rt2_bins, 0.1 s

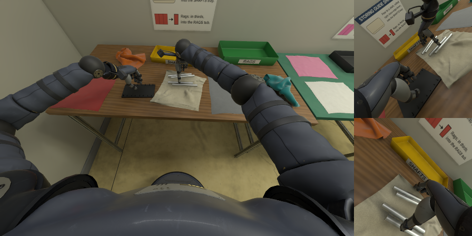R 718 22 883, -7 -1 -100, 100 5 -7, 96, tips 15 -12 123, 21 106 124, 4 106 125, -13 106 122, -27 102 104. L 579 234 925, 11 -14 -98, -92 37 -15, 25, tips 15 -27 124, 21 -67 125, 4 -66 125, -12 -67 122, -28 -69 109. Base. Head 3 58. Camera 119 4 1352, 53 3 -85, 5 -100 0

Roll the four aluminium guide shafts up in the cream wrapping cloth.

0 128 128 127 128 131 127 0 128 128 128 128 128 128 128 128 128 128 128 128 128 128 128 128 128 128 128 128 128 189 128 128 128 128 128 128 128 128 128 128 128 128 128 128 128 128 128 128 128 128
